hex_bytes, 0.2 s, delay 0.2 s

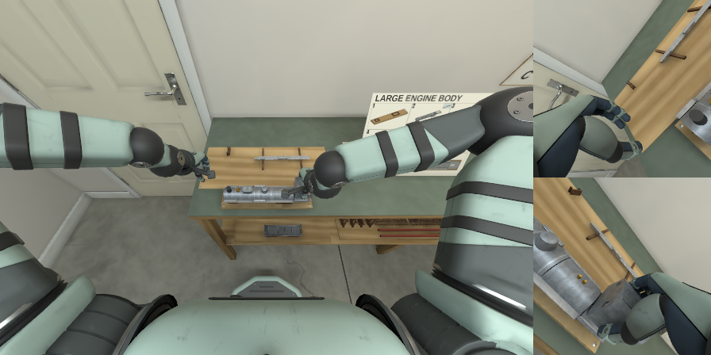R 120 510 310, 1 100 -2, 2 2 100, 53, tips 13 8 105, 17 74 106, 3 74 105, -10 74 102. L -202 470 341, 0 100 -1, 1 -1 -100, 30, tips 12 -18 105, 20 -61 105, 5 -60 105, -8 -34 55. Base. Head 0 55. Camera 1454, 0 82 57, 100 0 0

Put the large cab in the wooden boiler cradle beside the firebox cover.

7F87F58178008008008618008008008008008008008008008008008008018057FE8008008009EF800800800800800800800800800800800800800800800800800
